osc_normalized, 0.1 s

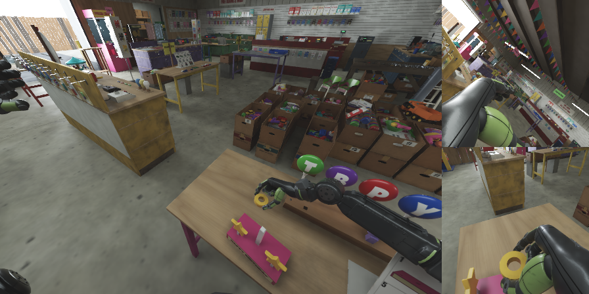R 437 -122 183, -24 59 -77, 93 37 -1, 29, tips 16 17 124, 15 77 125, 6 45 62, -10 42 56, -22 42 51. L 332 366 622, 75 -66 5, -63 -73 -28, 96, tips 15 12 123, 21 -106 124, 4 -106 125, -13 -107 122, -28 -104 102. Base. Camera 107 7 699, 78 6 -63, 8 -100 0

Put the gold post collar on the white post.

[-0.080, -0.020, 0.014, 0.007, -0.002, 0.078, 0.71, 0.000, 0.000, 0.000, 0.000, 0.000, 0.000, 0.000, 0.000, 0.000, 0.000, 0.000, 0.000, 0.000, 0.000, 0.000, 0.000, 0.000, 0.000, 0.000, 0.000, 0.000, -1.00, 0.000, 0.000, 0.000, 0.000, 0.000, 0.000, 0.000, 0.000, 0.000, 0.000, 0.000, 0.000, 0.000, 0.000, 0.000, 0.000, 0.000, 0.000]
